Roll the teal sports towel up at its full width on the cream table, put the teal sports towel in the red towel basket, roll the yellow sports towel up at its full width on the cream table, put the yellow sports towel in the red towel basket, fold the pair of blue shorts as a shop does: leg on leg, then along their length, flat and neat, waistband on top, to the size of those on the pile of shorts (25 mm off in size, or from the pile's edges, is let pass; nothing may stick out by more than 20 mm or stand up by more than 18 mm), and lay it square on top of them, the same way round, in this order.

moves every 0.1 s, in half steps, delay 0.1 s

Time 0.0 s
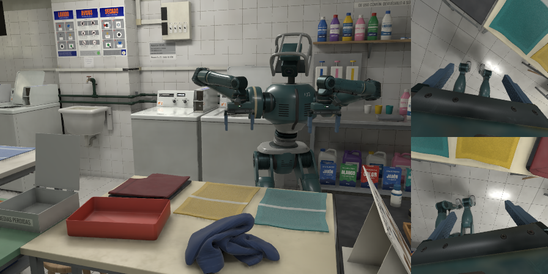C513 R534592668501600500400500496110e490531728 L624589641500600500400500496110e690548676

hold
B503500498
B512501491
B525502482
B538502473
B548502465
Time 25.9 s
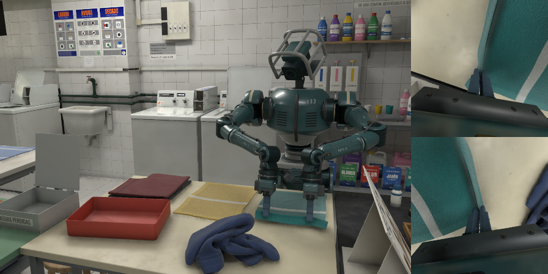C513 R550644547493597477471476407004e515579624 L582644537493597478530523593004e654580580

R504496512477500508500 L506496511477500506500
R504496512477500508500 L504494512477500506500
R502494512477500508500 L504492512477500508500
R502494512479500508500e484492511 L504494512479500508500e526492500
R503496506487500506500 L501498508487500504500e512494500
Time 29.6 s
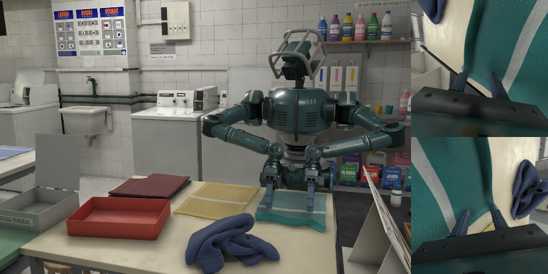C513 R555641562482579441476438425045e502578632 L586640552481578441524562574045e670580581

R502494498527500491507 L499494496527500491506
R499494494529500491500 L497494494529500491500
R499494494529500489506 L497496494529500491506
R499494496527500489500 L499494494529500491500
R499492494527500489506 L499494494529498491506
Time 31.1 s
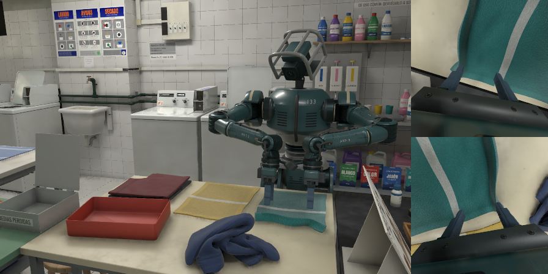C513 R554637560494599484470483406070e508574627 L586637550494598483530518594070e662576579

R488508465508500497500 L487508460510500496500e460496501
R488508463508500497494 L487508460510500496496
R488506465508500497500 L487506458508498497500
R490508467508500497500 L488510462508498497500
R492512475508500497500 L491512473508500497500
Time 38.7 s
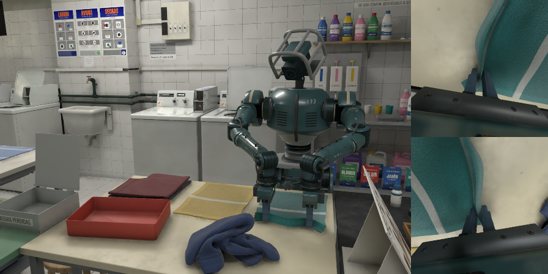C513 R550649547500600500470500405013e528582619 L581648536500600500530500595014e639582583

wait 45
R500500500500500500494 L500500500500500500493
R500500500500500500494 L500500500500500500493
R500500500500500500495
hold
hold
hold
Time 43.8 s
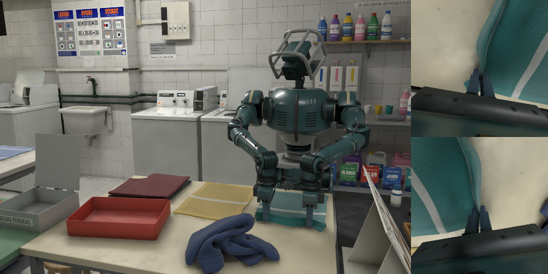C513 R550649547500600500469500405005e528582619 L581648536500600500530500595006e639582583

R500500500500500500490
hold
hold
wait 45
R500478500496498501500 L503478504496500503500
R500456500492498503500 L503456508490500504500
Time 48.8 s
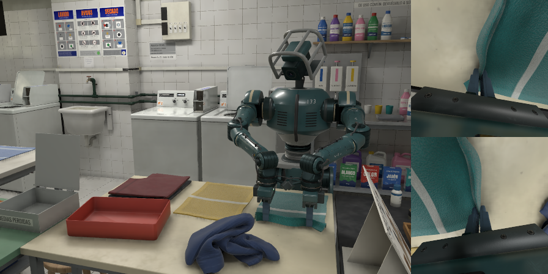C513 R550648547500600500470500405005e528582619 L581648536500600500530500595006e639582583

R500444502488500504500 L504444510488500504500
R502446502488500504500e465466510 L504446510488500504500
R500440498487500504500e467460510 L500438502487500504500
R499432496485500505500 L499432496483500505500e531460493
R499428496483500505500 L497428494481500505500e530456495
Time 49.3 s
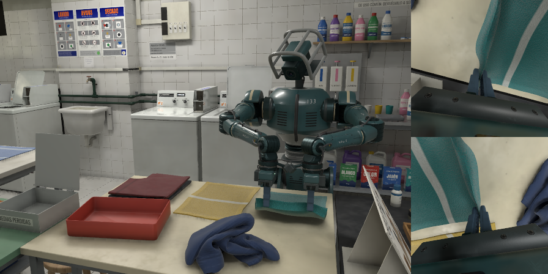C513 R550634547496599488470488405005e519574621 L582632537496599488530512595006e650575580

R497428494483500505500 L497430494483500505500
R499428492481500507500 L497428494483500507500
R499428494481500507500 L499428494483500507500
R499428494481500507500e484460511 L499428494483500505500
R497428494483500505500e484460513 L497428494483500505500
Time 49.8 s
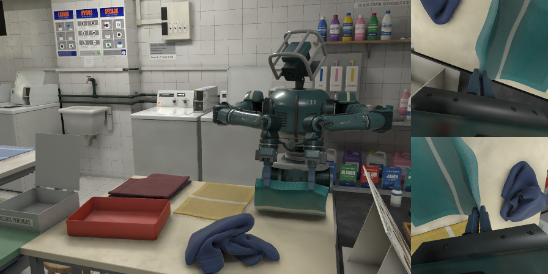C513 R550615546491596472471471409005e513565624 L582614536491596472529529591006e656565579

R497428494483500505500e488460512 L497428494481500505500
R499430494483500505500 L499430492481500505500
R498432486483500507500 L496432487485500505490
R493438481485500507500 L493436481487500504500
R492442477488500504500 L492440477488500504500
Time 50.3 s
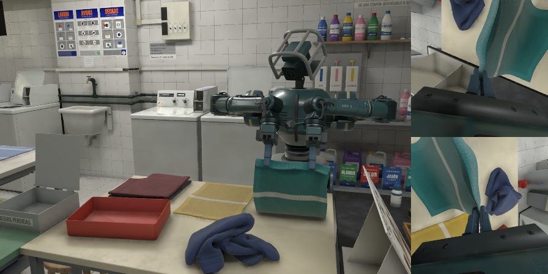C513 R549596543486590458473456414005e510555627 L581595534487590458527544585005e659557580

R492440477488500504500 L492442475487500504500
R494438477487500504500 L494440475487500504500
R492440477487500504500 L492440477487500504500
R492440477487500504500 L492438477487500504500
R492440477487500504500e512470502 L492442477487500504500e491472506
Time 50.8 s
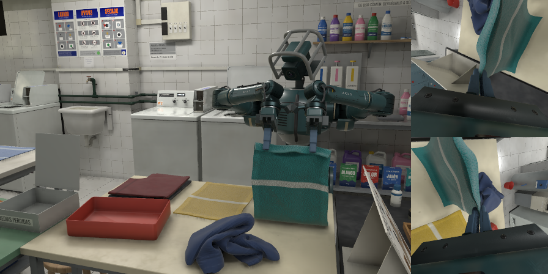C513 R547581537484584449475446420005e513550627 L579580527484584448525554580005e657551581

R492440477487500504500 L494440477487500504500e491470508
R492444479488500504500 L494444479488500504500
R493466485 L495466485
R496490490496500501500 L496490490496500501500
R499502492 L497502492
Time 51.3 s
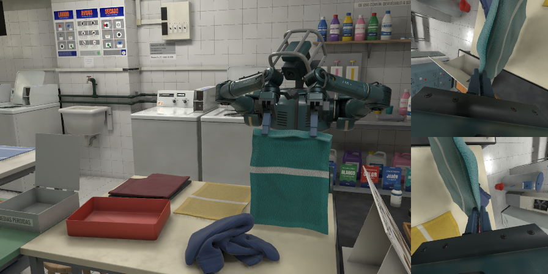C513 R545569532481579442476439424005e516544627 L577568523481579442524561575005e655545583

R499506496 L499506496
R504518513504500499500 L504518513504500499500
R509532531508500499500 L511532531508500499500
R512538538510500496500 L512538538510500498500
R513540540510500496500 L513540540510500496500
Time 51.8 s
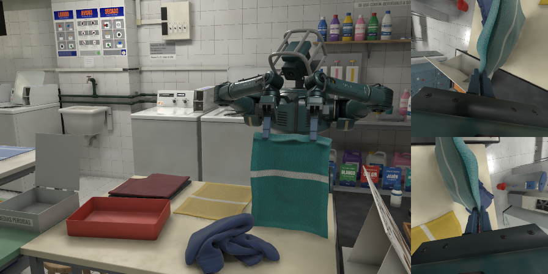C513 R547573536482581444476441423005e515545627 L578572526482581444524559577005e656547582

R515542544510500496500 L513542544510500496500
R516546546512500496500 L514546548512500496500
R516550548513500496500 L516548550513500496500
R516548548513500496500e483510507 L514548548513500496500e520510499
R516550550513500496500 L514548548513500496500
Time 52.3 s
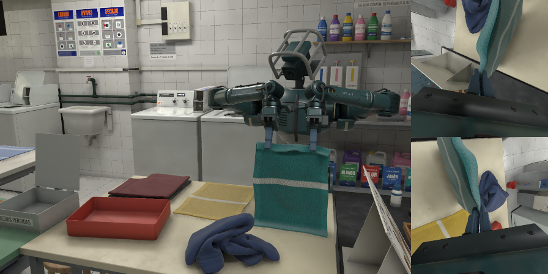C513 R550585547485586452474450418005e509549630 L582584538485586452526551582005e662551581

R516548550513500496500 L516548550513500496500
R516550548515500495500 L516550550515500495500
R516548548513500496500 L514548548513500496500
R516548548513500496500 L514546548513500496500
R516546550513500496500 L514548550513500496500
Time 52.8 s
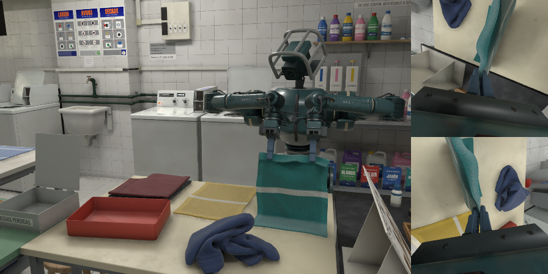C513 R554598560488592462472460413005e504554631 L586597550488592462528540587005e667555581

R518548548513500496500 L516548550513500496500
R518548548513500496500 L516548550513500496500
R516548548513500496500e492516503 L514546548513500496500
R514546548513500496500e494512503 L514548548513500496500
R516546548515500495500 L516546548513500496500e510516500
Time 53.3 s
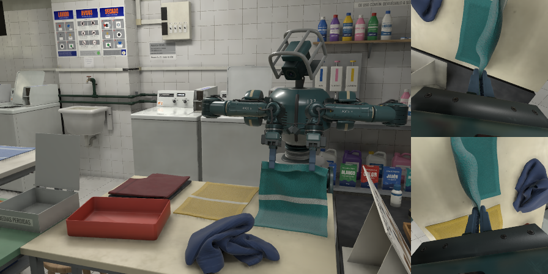C513 R558610573491596472471471409005e501559633 L590609563491596472529529591005e670561580

R516544546515500495500 L516544546515500495500e510514500
R516544546515500495500 L514542546515500495500
R516544546515500495500 L514544546515500495500
R516544546515500495500 L514544546515500495500
R513542544515500495500 L513542544515500495500
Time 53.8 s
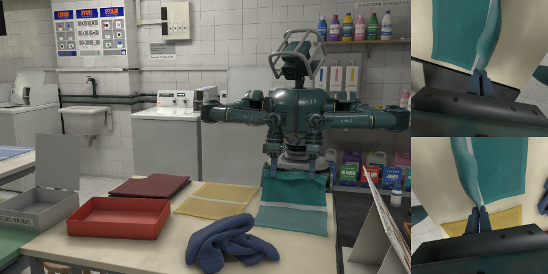C513 R563623586495599486470486406005e500565633 L594622576495599486530515594005e672567580

R513542544515500493500 L514542546515500495500
R516544546515500493500 L516544546515500495500
R516544546513500496500 L516542546515500495500
R515542544513500496500 L515542544515502495500
R513538540513500496500 L513536540513500496500
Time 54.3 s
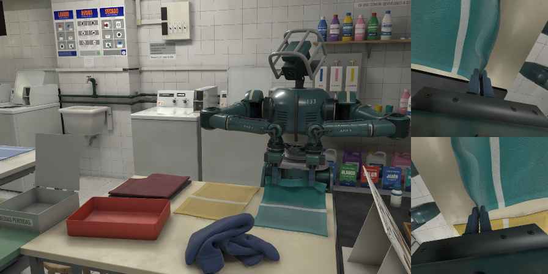C513 R566633597499600497470497405005e499571634 L598632587499600498530503595005e673572580

R512532537513500496500 L510532537512500496500
R512530535513500496500 L510530535512500496500
R511528533512500496500 L510528533512500496500e498510500
R506518521e502506500 L508518521
R501506508 L501506508504500499500
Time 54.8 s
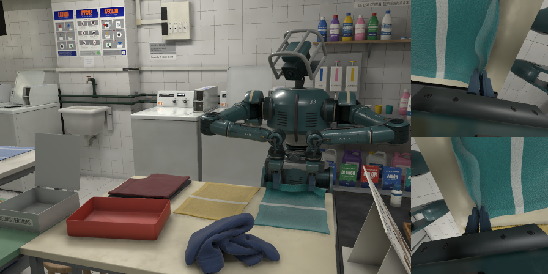C513 R569641607503600508470509405005e499577634 L601640596503600508530492595005e674577581

R500498500502500500500 L500500502
hold
hold
hold
hold
R500502498512500496500 L500502498513500496500
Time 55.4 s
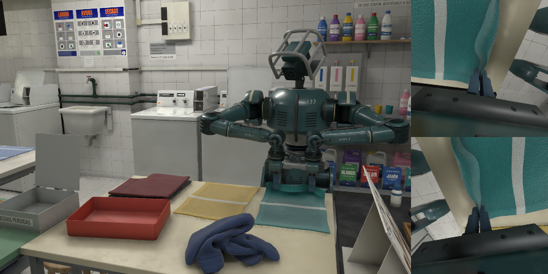C513 R569641607503600509470509405005e499577634 L601640597502600508530491595005e674577581

R499504496523500492500 L497504496525500492500
R499504496531500489500 L497506496531500491500
R499504496531502489500 L499504496531500491500
R499504496531502489500 L499504496531500491500
R499504496531500489500 L497504496531500489500
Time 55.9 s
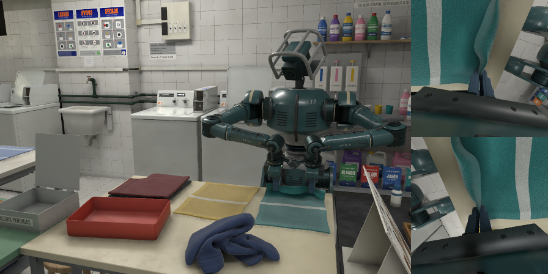C513 R569642606510595530471531410005e501580633 L600641596509595530529469590005e671580581

R499504496531500489500 L499506496531500489500
R499506496529500489500 L499506496531500491500
R499508496529500491500 L499506496531500491500
R499506494531500491500 L497506496531500491500
R497506494531500489500 L499506494531500489500
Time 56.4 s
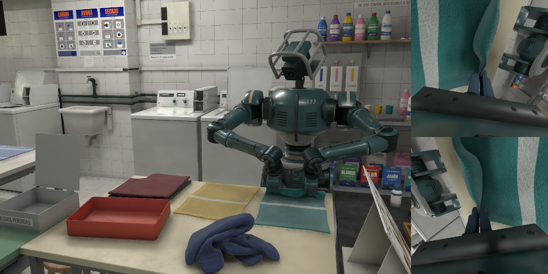C513 R569643605517582554475557422005e507585630 L600642595517582555525443578005e664585581

R497506494529500489500 L499506494531500489500
R497506496525500492500e532512485 L499508496525500492500
R499506494521500494500 L499508496521500494500
R499506494519500495500 L499506496519500495500e470506503
R499506496517500495500 L497504496517500493500
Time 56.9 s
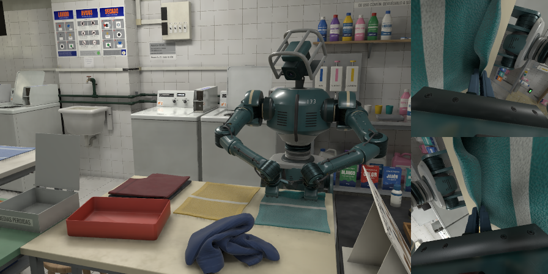C513 R568645603523566572480575437005e515590626 L600644593523565572520424562005e655590582

R498504498512500496500 L497502496
L500502500504500499500
hold
hold
R500500500
